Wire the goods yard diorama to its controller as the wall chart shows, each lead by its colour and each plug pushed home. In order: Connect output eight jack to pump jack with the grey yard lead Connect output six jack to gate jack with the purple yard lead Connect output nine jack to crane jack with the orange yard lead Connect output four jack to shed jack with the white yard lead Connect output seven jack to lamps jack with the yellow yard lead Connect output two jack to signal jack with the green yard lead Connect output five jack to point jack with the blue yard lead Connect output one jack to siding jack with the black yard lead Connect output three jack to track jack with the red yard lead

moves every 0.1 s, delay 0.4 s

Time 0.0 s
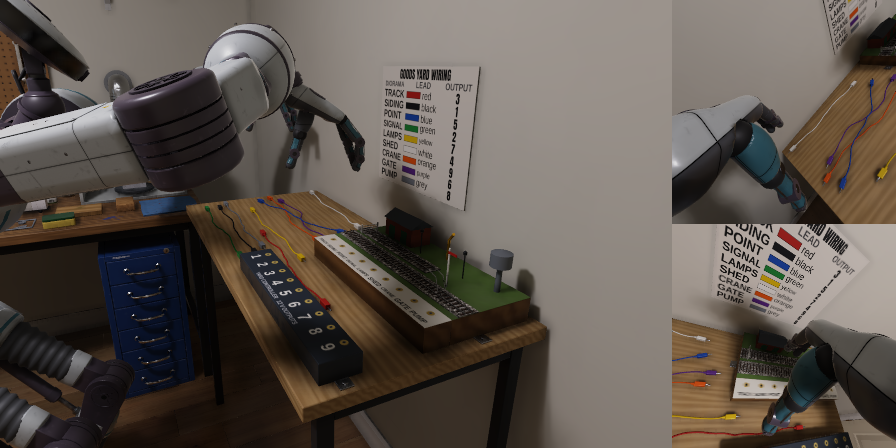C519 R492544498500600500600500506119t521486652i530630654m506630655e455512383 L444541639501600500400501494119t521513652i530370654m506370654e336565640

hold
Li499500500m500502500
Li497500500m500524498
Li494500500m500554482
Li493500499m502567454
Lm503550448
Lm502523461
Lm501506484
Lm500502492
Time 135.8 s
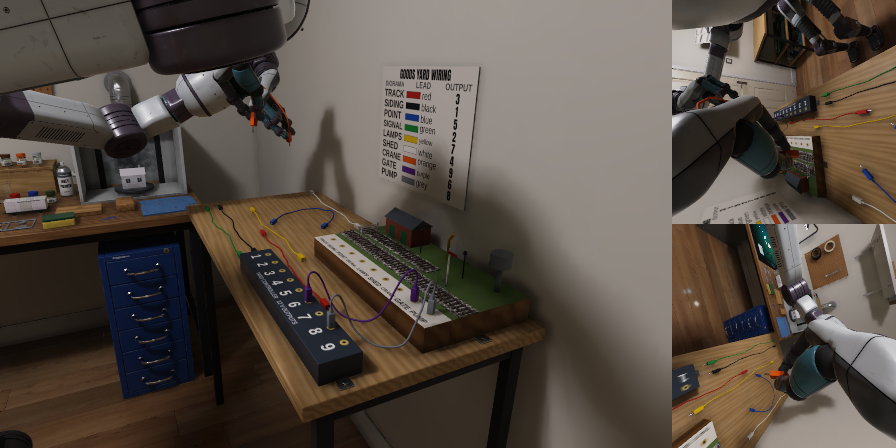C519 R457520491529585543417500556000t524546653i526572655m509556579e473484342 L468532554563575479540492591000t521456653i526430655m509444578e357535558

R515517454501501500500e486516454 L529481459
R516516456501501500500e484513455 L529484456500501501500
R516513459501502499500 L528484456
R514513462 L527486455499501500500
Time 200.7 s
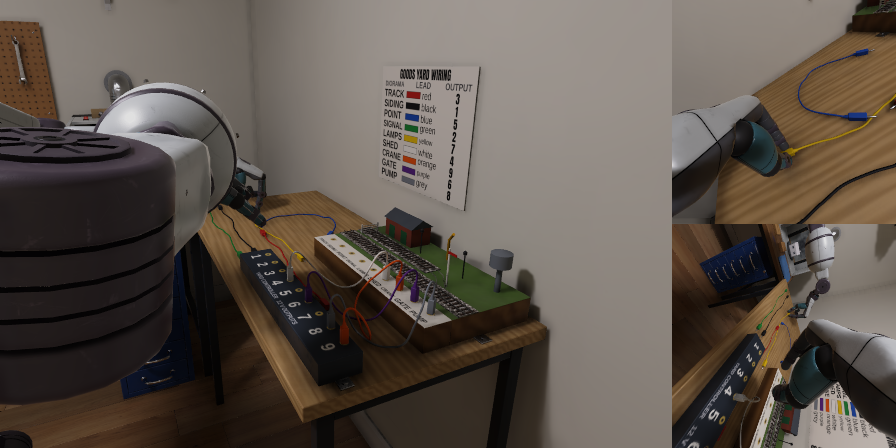C519 R459560456560574529456500590018t522531653i523584655m508555593e463517306 L432600600504600492406501466000t521454653i524428656m509446589e296545564

L499502500
L499495500m500500496
L499487501
L499477502m500499497
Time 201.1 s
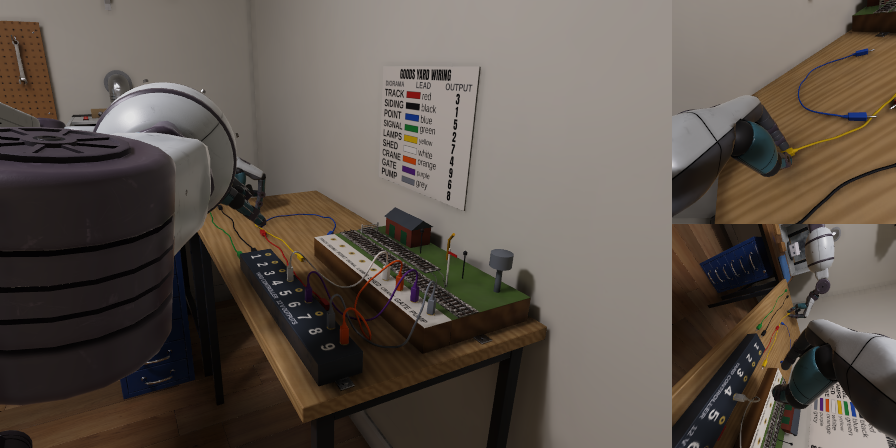C519 R459560456560574529456500590018t522531653i523584655m508555593e463517306 L432600600504600492406501466000t521454653i524428656m509446585e296545564

L496474509502503499500
L491475519504509497500
L486479528505513494500i503517494m500499498
L483484533506515493500
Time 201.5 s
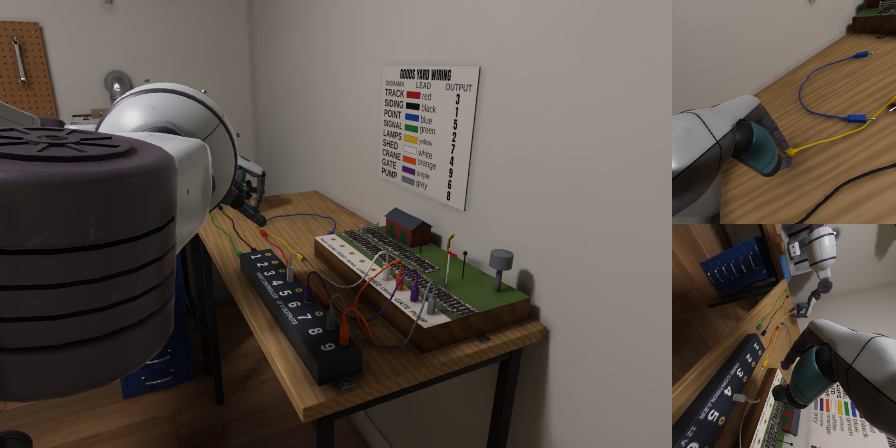C519 R460560456560574529456500590018t522531653i523584655m508555593e463517306 L432595600503600492406500466000t521454653i524428656m509446581e296543565

L482486536507516493500
L482485535508516493500
L484479533508516492500
L487474528507517492500
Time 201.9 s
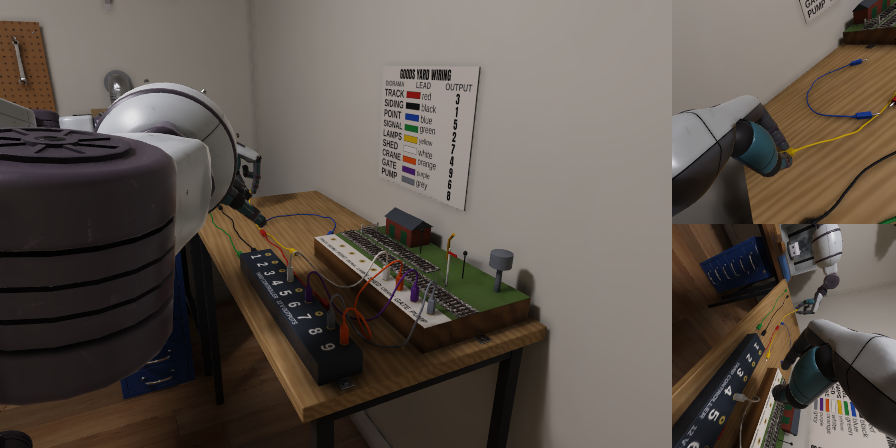C519 R460560456560574529456500590018t522531653i523584655m508555593e463517306 L426585611509600499402509483000t521455653i524428656m509444579e292538565

L491469524507517493500
L494465519508516493500e510496503
L496462515508516493500e511494503
L497459512508516493500
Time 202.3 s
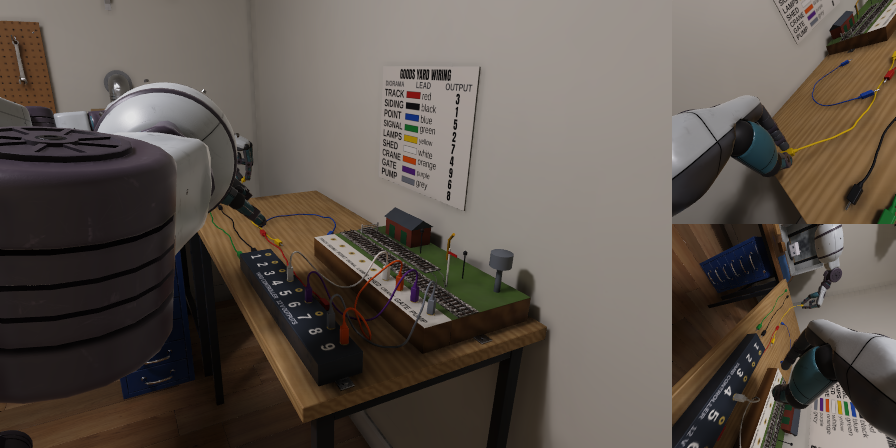C519 R460560456560574529456500590018t522531653i523584655m508555593e463517306 L420576625521598507402520508000t521455653i524428656m509444578e290537565

R500495500500499500500 L498460511508517494500
R500485500500498500500 L499460511507517494500
R500479506500497500500 L500460510507516493500
R497482516500496501500 L500460508507516493500
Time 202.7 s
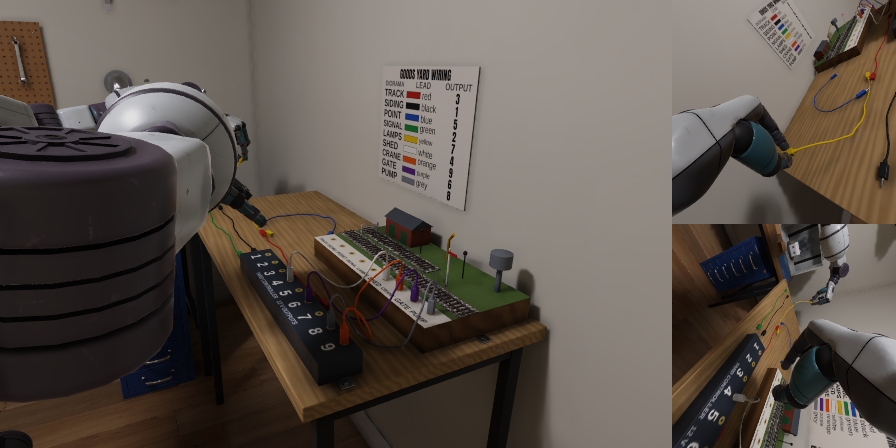C519 R460560456560574529456500590018t522531653i523584655m508555593e463517306 L418560632534593512410528534000t521455653i524428656m509444578e295536567

R494487524500495500500 L501460505508516494500
R492492529500495500500e512493529 L505460498508516494500e525483504
R493495530500496500500 L509464488508516494500
R492496530500496500500 L512469479508516494500
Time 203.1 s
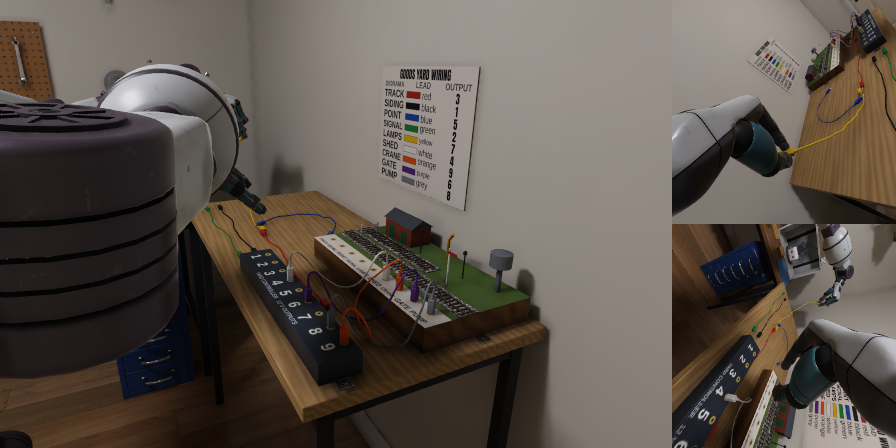C519 R459553459559574532453500588018t522531653i523584655m508555593e465513309 L418543636546588512425532558000t521455653i524428656m509444578e306533568

R492498530500496500500 L514477471507516493500
R492498531500495500500 L515482467507516493500
R493499531500495500500 L516488465507517493500
R492499530500496500500e507498530 L516489465507517493500e511504499
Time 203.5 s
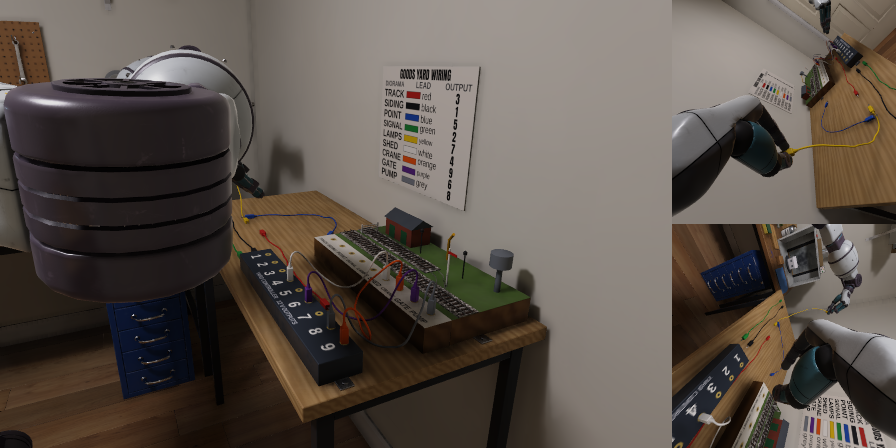C519 R456551472557575535447500585018t522531653i523584655m508555593e470511322 L422527631557581510444530578000t521455653i524428656m509444578e315528569

R492500530501496500500e506498530 L517489465507517493500t503485495e512503498
R493499531501496500500 L516488464507517493500e514503498
R493499531501495500500 L517488464507517493500
R492499530500495500500 L517489465507516493500
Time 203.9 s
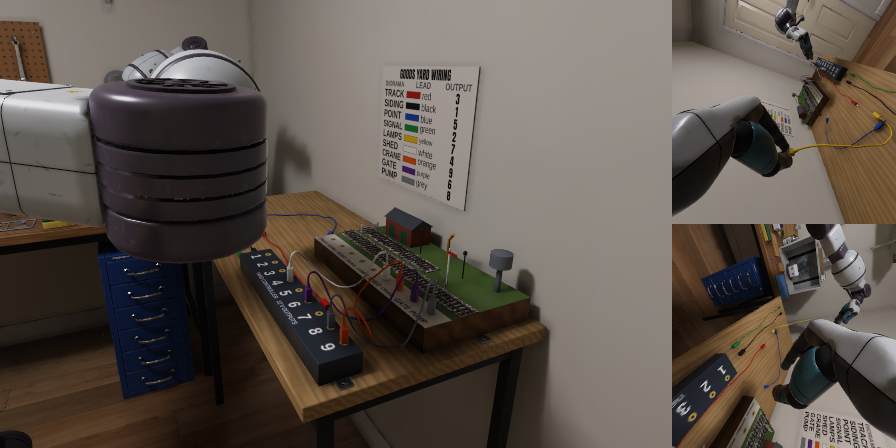C519 R452550485554575538442500581018t522531653i523584655m508555593e473511336 L429520617567574504468525591000t521455653i524428656m509444578e318530569

R492500530500496500500 L517489464507517493500
R493500531501496500500 L516488465507517493500
R492500531501496500500 L517488465507517493500
R492499530500495500500e500496529 L517488465507516493500e521498496
